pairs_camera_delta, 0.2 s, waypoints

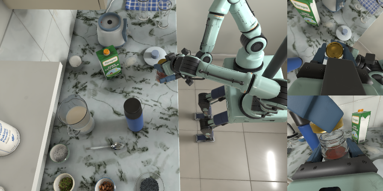R 74 -105 1084, -95 33 -1, -30 -86 40, 73. L 90 -141 1010, -33 -18 93, 84 -50 20, 58. Camera 1092, -2 -41 -91

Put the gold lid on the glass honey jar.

R: position x=+0 y=+0 z=-1 grip=-10 | L: position x=-1 y=+0 z=+5 grip=-10
